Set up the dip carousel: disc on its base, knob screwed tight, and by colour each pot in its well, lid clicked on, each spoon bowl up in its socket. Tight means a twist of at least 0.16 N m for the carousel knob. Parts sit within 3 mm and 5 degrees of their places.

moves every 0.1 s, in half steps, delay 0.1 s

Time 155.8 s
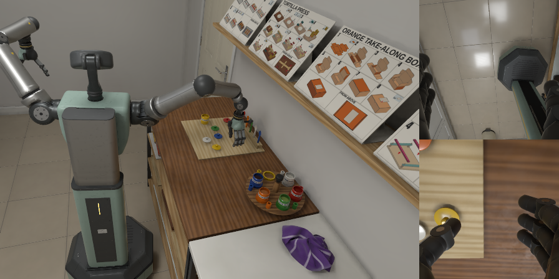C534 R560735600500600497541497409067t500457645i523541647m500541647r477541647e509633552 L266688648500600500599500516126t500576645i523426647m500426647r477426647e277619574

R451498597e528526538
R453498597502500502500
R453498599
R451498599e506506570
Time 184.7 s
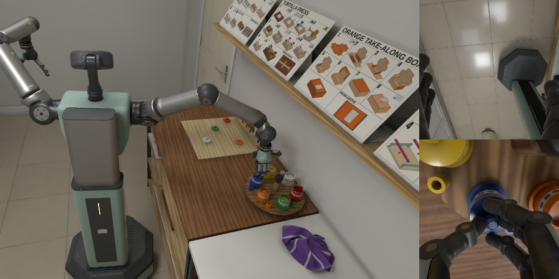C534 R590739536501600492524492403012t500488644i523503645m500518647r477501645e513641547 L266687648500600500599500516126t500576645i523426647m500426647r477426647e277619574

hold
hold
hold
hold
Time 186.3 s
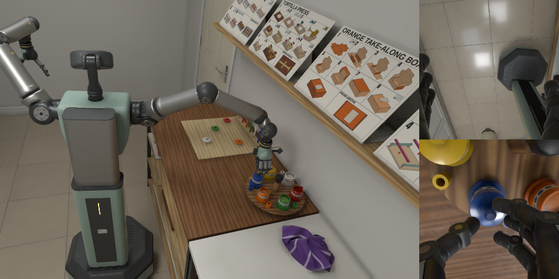C534 R590734535501600492523492403030t500478644i523516646m500526647r477514645e512639547 L266688648500600500599500516126t500576645i523426647m500426647r477426647e277619574

R503484468502528498500t500499501i500504501m500499500r500505501
R505490463504534498500t500496501i500506501m500503500r500507501
R506494459504536500500t500491500i500509500m500508500r500510500
R506496459504536500500t500489500i500511500m500511500r500511500
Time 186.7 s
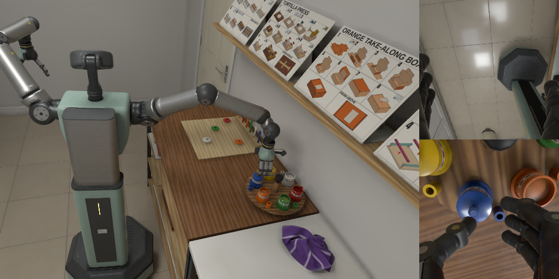C534 R591730529500600494500494400035t500475645i523523647m500527647r477523647e512640545 L266688648501600500599499516126t500576645i523426647m500426647r477426647e277619574

R504498459502536498500t500488500i500512500m500512500r500511500
R504498459502536498500t500488500i500512500m500512500r500511500
R504500457502536500500t500490500i500510500m500509500r500510500
R504502459502536500500m500505500
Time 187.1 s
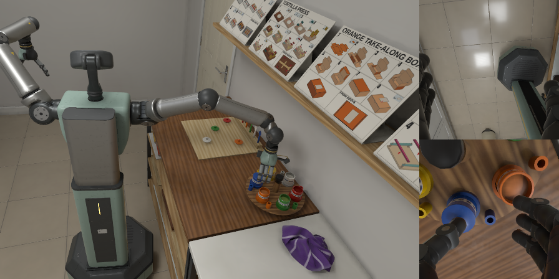C534 R593730520500600496473496404062t500462645i523537647m500541647r477537647e514645543 L266688648501600500599499516126t500576645i523426647m500426647r477426647e277619574

R504508461502536500500m500501500
R504512461502536500500m500499500
R503520468502536500500m500498500
R503524472502534500500
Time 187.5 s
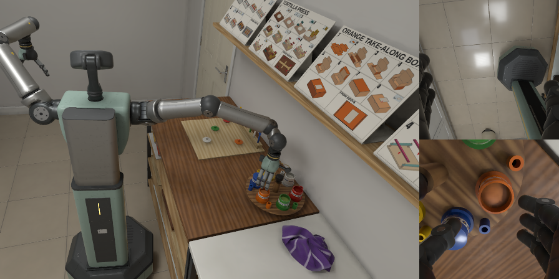C534 R594733512499600498448497415068t500457645i523541647m500543647r477541647e517652541 L266688648501600500599499516126t500576645i523426647m500426647r477426647e277619574

R500530480500526500500
R499530488500516500500
R499520494
hold
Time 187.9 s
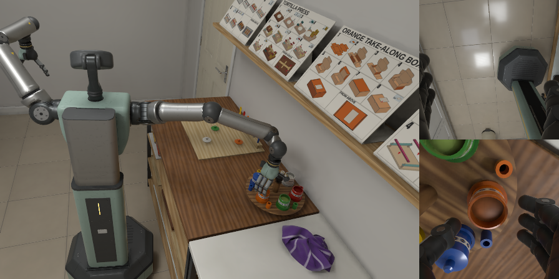C534 R595739509498600499434498425067t500457645i523541647m500542647r477541647e520659539 L266687648500600500599499516126t500576645i523426647m500426647r477426647e277619574

hold
hold
hold
R500508500
R500518500e506518499
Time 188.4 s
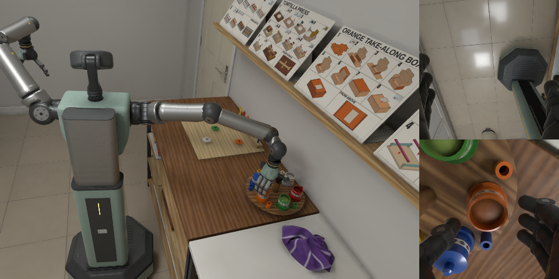C534 R595740509498600499435498424067t500457645i523541647m500542647r477541647e520660539 L266688648501600500599499516126t500576645i523426647m500426647r477426647e277619574

R500526500
R500530500t500502500i500498500m500499500r500498500
R498524500t500505500i500495500m500495500r500495500
R498514498
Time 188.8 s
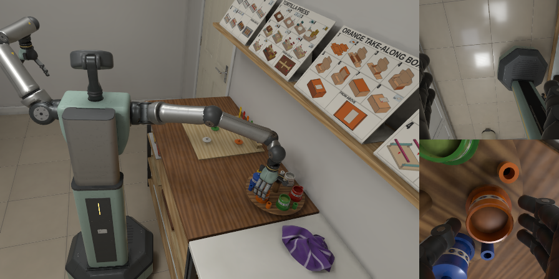C534 R595746510498600499435498424066t500458645i523540647m500542647r477541647e521663539 L266687648500600500599500516126t500576645i523426647m500426647r477426647e277619574

R498506498t500505500i500495500m500495500r500495500
Rt500505500i500495500m500495500r500495500
Rt500505500i500495500m500495500r500495500
Rt500505500i500495500m500495500r500495500
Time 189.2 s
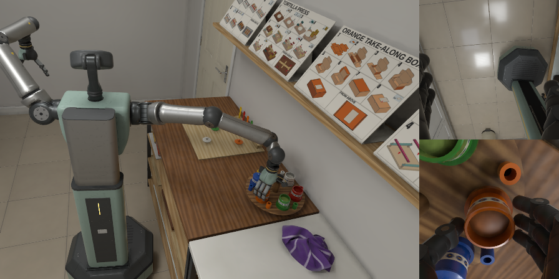C534 R595747509498600499435498424054t500463645i523534647m500536647r477534647e521664538 L266688648500600500599499516126t500576645i523426647m500426647r477426647e277619574

Rt500505500i500495500m500494500r500495500
Rt500500499i500494500m500499500r500495500
Ri500494500r500495500
Ri500494500r500495500
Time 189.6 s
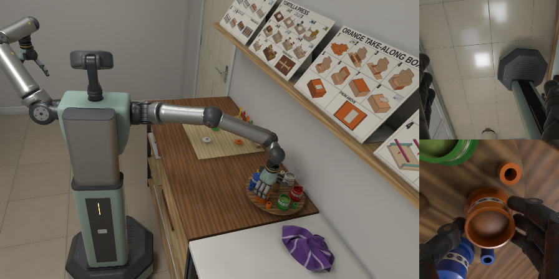C534 R595747510498600499435498424051t500465645i523528647m500534647r477529647e521664538 L266688648500600500599500516126t500576645i523426647m500426647r477426647e277619574

Ri500494500m500499499r500494500
Ri500499500r500495500
Rt500500501r500494500
Rr500498500
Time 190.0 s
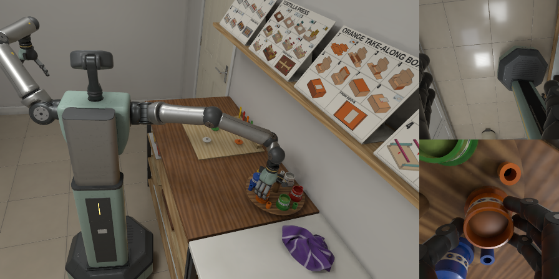C534 R595747509498600499435498424052t500464645i523525647m500534647r477523647e521664538 L266688648500600500599500516126t500576645i523426647m500426647r477426647e277619574

R498498500500504500500t500506500i500495499m500497500r500497499
R493498507500512500500t500515497i500491498m500493499r500494498
R485498515500522500500t500522494i500488496m500489498r500490496
R482498522502530498500t500522494i500487496m500489498r500489496
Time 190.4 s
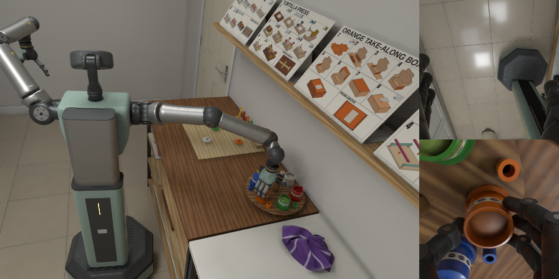C534 R594747510498600498430497429049t500466645i523524647m500533646r477522647e521664538 L266687648500600500599500516126t500576645i523426647m500426647r477426647e277619574

R481498530502536498500t500522494i500486496m500487498r500488497
R479498536502538500500r500489497
R482500540502538502500
R486500539502538502500
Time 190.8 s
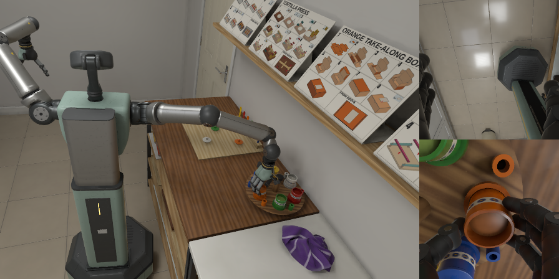C534 R591747516499600498413498450048t500467645i523524646m500532647r477520647e518660534 L266687648500600500599499516126t500576645i523426647m500426647r477426647e277619574

R488500541502538500500
R492500541502538500500
R494500543504538500500
R498500542504538500500e502500502
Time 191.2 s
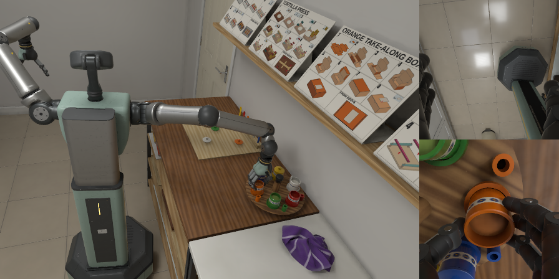C534 R589747523499600498403498477048t500467645i523524646m500532647r477520647e516660531 L266687648500600500599499516126t500576645i523426647m500426647r477426647e277619574

R500500542504538500500e505494510
R504500542502538500500e505496514
R508500541502538500500e507502515
R510500541504538500500e510500519
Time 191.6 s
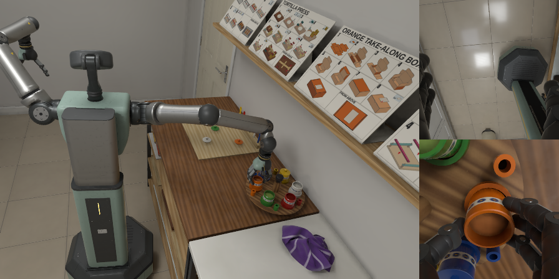C534 R589747531499600499400499506048t500467645i523524646m500532647r477520647e517659533 L266688648501600500599499516126t500576645i523426647m500426647r477426647e277619574

R514500539504538500500e510502521
R516502539502536500500e512508523
R520500538502536498500e515508527
R523500536502538498500e515510529
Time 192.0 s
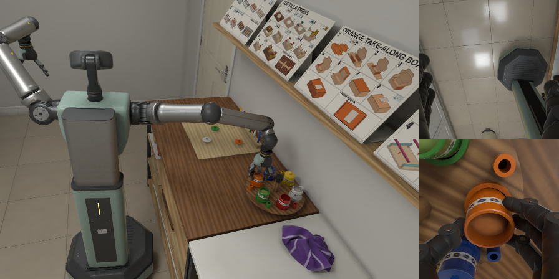C534 R592747538498600499406498535048t500467645i523524646m500532647r477521647e519659537 L266688648501600500599499516126t500576645i523426647m500426647r477426647e277619574

R525502534504538498500e517512533
R525500530504538500500e515512537
R529500527502538500500
R530502525502538498500
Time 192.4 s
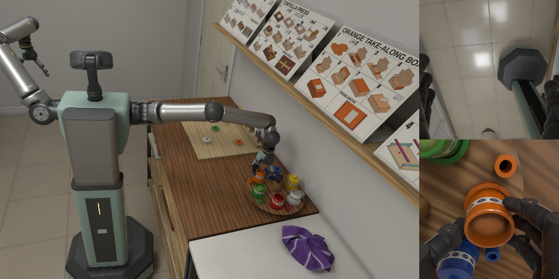C534 R596747544498600500420498560048t500467645i523524646m500532647r477521647e522662545 L266688648501600500599499516126t500576645i523426647m500426647r477426647e277619574

R532502523502536498500e516522543
R534502521502536498500
R536502517500538498500
R537502513500538498500
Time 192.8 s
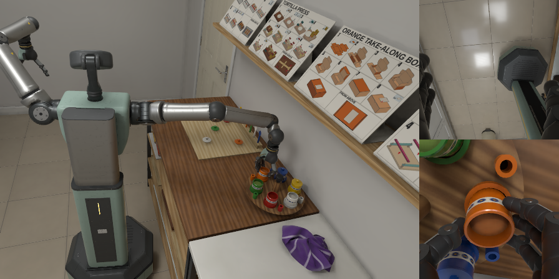C534 R603747549498600501441498580048t500467645i523524646m500532647r477520647e527667556 L266688648501600500599499516126t500576645i523426647m500426647r477426647e277619574

R539502510502538500500
R535502507502532498500
R529502505500526498500
R516500501500514498500
